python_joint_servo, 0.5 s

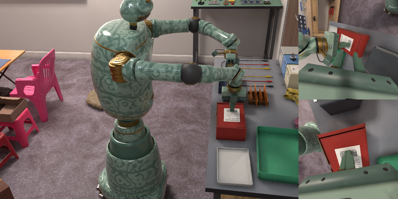R joints 104 15 -116 70 130 -76 -20, 575 -82 87, 0 11 -99, 100 1 0, 0. L joints 95 33 -91 83 140 -62 -127, 557 29 191, -1 -73 -68, 0 68 -73, 30. Torso joints 296. Base. Camera 476 -1497 1030, -19 83 -53, 98 18 -6
right.servo_j([1.821, 0.262, -2.026, 1.223, 2.264, -1.325, -0.349])
right.gripper.move(0.000)
left.servo_j([1.654, 0.568, -1.593, 1.446, 2.447, -1.078, -2.219])
left.gripper.move(0.030)
torso.move(0.296)
base.move(0.000, 0.000, 0.000)

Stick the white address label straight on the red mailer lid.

right.servo_j([1.950, 0.446, -2.012, 1.420, 2.312, -1.407, -0.320])
right.gripper.move(0.028)
left.servo_j([1.654, 0.567, -1.593, 1.445, 2.447, -1.079, -2.220])
